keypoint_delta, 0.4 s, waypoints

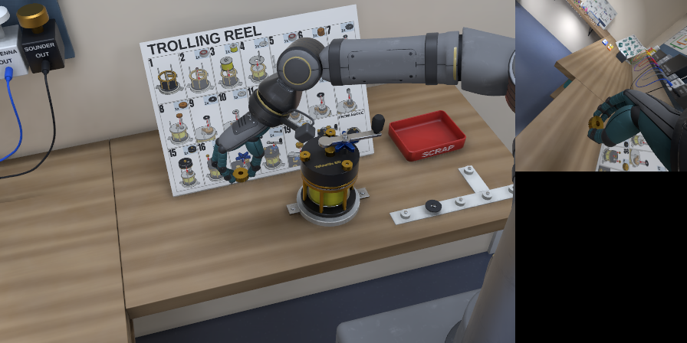R -64 666 668, 1 100 -1, -99 1 -10, 19, tips 12 24 104, 20 56 105, 5 56 105. Base. Camera 1658, -4 70 71, 100 6 0

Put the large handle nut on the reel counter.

R409593450479501488512500514t501511497i499494498m500494499 B500500500
